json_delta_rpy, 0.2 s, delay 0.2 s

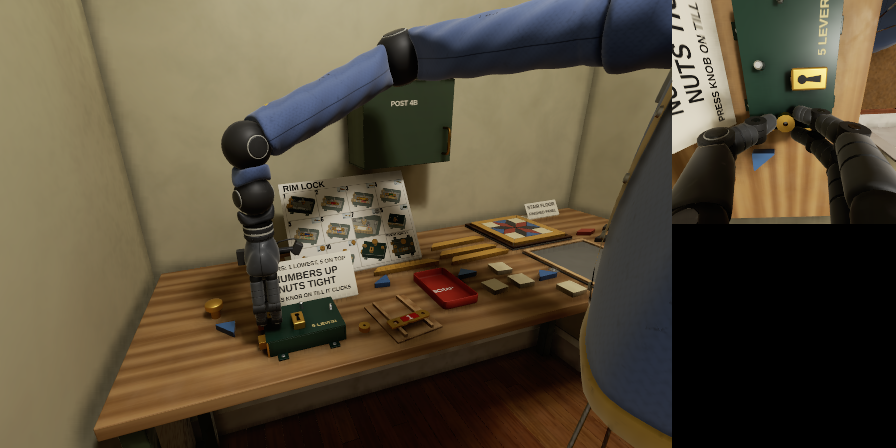R 709 85 65, 0 0 -100, -80 60 0, 19, tips 0 -21 177, 15 21 178, -15 20 178. Base. Camera 160 427 484, 66 -68 -34, -73 -68 -5

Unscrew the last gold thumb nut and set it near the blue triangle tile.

{"arm": {"position": {"x": 0.3, "y": 1.4, "z": -0.8}, "rotation": {"roll": 0.2, "pitch": 0.2, "yaw": 18.8}, "grip": 0.09, "index": {"index_x": 0.0, "index_y": -2.4, "index_z": 0.0}, "middle": {"middle_x": 0.0, "middle_y": 2.6, "middle_z": 0.1}}}
